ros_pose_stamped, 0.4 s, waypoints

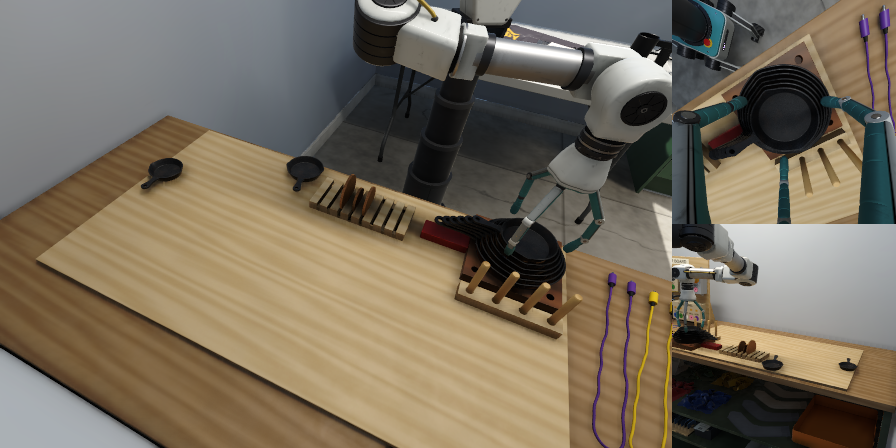R 563 -100 105, -1 0 -100, 99 -11 -1, 126, tips 0 -69 200, 60 34 199, -60 35 199. Base. Camera 916 -596 596, -66 18 -73, 20 98 6
pose: {position: {x: 0.5628, y: -0.0996, z: 0.1050}, orientation: {x: -0.743, y: -0.669, z: 0.004, w: 0.001}}
gripper: {position: 0.1257}
thumb: {thumb_x: 0.0000, thumb_y: -0.0693, thumb_z: 0.1996}
index: {index_x: 0.0601, index_y: 0.0345, index_z: 0.1991}
middle: {middle_x: -0.0598, middle_y: 0.0348, middle_z: 0.1994}
base: {forward: 0.0000, left: 0.0000, turn_left: 0.000}

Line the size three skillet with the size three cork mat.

pose: {position: {x: 0.5627, y: -0.0995, z: 0.1620}, orientation: {x: -0.743, y: -0.669, z: 0.004, w: 0.001}}
gripper: {position: 0.1258}
thumb: {thumb_x: 0.0000, thumb_y: -0.0695, thumb_z: 0.1996}
index: {index_x: 0.0612, index_y: 0.0351, index_z: 0.1999}
middle: {middle_x: -0.0594, middle_y: 0.0345, middle_z: 0.2002}
